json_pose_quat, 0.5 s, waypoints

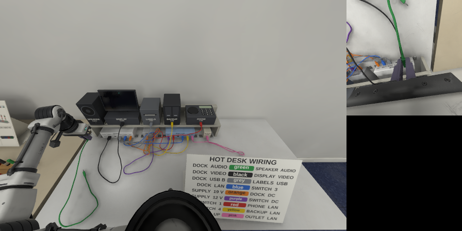R 627 461 158, 23 0 -97, 0 100 0, 9. Base. Head 0 43. Camera 252 0 671, 73 0 -68, 0 -100 0
{"arm": {"position": [0.627, 0.461, 0.158], "rotation": [0.115, 0.000, 0.993, -0.002], "gripper": 0.009}, "base": [0.000, 0.000, 0.000], "head": [-0.001, 0.751]}

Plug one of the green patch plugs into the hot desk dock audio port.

{"arm": {"position": [0.683, 0.551, 0.105], "rotation": [0.108, 0.028, 0.994, -0.004], "gripper": 0.000}}
